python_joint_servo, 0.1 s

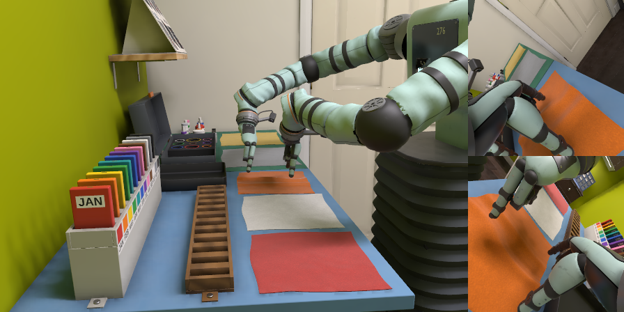R joints 58 55 -65 87 116 -57 -42, 507 -171 47, 11 -3 -99, 8 100 -2, 61, tips 13 -11 103, 13 89 103, 6 37 62. L joints 61 18 -65 90 82 -67 -4, 401 -110 46, 12 1 -99, 9 100 2, 59, tips 13 11 103, 13 -86 105, 5 -36 62. Torso joints 281. Base. Camera 596 888 345, -4 -97 -25, -100 5 -3
right.servo_j([1.021, 0.965, -1.142, 1.522, 2.020, -0.988, -0.728])
right.gripper.move(0.061)
right.move_thumb(0.013, -0.011, 0.103)
right.move_index(0.013, 0.089, 0.103)
right.move_middle(0.006, 0.037, 0.062)
left.servo_j([1.059, 0.319, -1.141, 1.573, 1.431, -1.167, -0.070])
left.gripper.move(0.059)
left.move_thumb(0.013, 0.011, 0.103)
left.move_index(0.013, -0.086, 0.105)
left.move_middle(0.005, -0.036, 0.062)
torso.move(0.281)
base.move(0.000, 0.000, 0.000)

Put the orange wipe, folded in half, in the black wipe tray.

right.servo_j([1.046, 0.919, -1.151, 1.465, 2.086, -1.036, -0.693])
right.move_index(0.013, 0.090, 0.103)
left.servo_j([1.067, 0.281, -1.147, 1.545, 1.495, -1.178, -0.056])
left.move_thumb(0.012, 0.010, 0.103)
left.move_index(0.013, -0.089, 0.104)
